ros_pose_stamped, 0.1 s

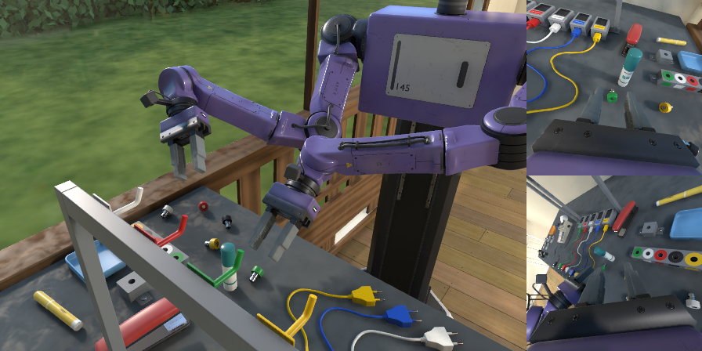R 590 -351 163, 60 56 -57, 32 -82 -47, 36. L 609 -167 56, 81 -14 -57, -17 -99 0, 40. Camera 1092 118 548, -74 -44 -51, -51 86 -1
right_pose: {position: {x: 0.5897, y: -0.3508, z: 0.1633}, orientation: {x: -0.883, y: -0.064, z: -0.363, w: 0.290}}
right_gripper: {position: 0.0363}
left_pose: {position: {x: 0.6089, y: -0.1669, z: 0.0558}, orientation: {x: 0.884, y: -0.075, z: 0.460, w: 0.038}}
left_gripper: {position: 0.0396}

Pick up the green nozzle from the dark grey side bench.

right_pose: {position: {x: 0.5889, y: -0.3509, z: 0.1631}, orientation: {x: -0.883, y: -0.064, z: -0.363, w: 0.290}}
left_pose: {position: {x: 0.6090, y: -0.1671, z: 0.0549}, orientation: {x: 0.884, y: -0.075, z: 0.460, w: 0.038}}
